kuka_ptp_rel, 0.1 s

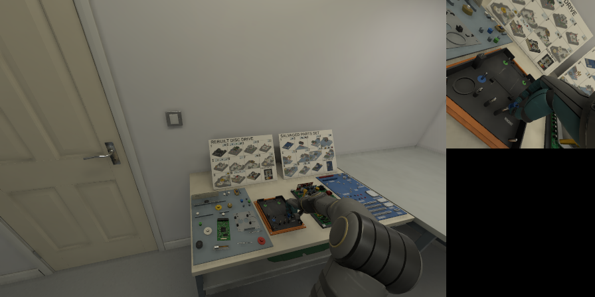R joints 67 24 27 106 35 29 -74, 451 -260 27, 2 0 -100, 100 2 2, 5, tips 13 26 104, 13 50 105, 6 38 54. Torso joints 427. Base. Camera 29 141 629, 87 -16 -46, -18 -98 0

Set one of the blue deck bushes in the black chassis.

PTP_REL {A1 -2.95, A2 -2.40, A3 -1.26, A4 0.97, A5 -1.11, A6 -1.38, A7 5.71}
GRIP(9.7)
SET_thumb({thumb_x 0.0, thumb_y -1.6, thumb_z 0.0})
SET_index({index_x 0.0, index_y 1.3, index_z 0.0})
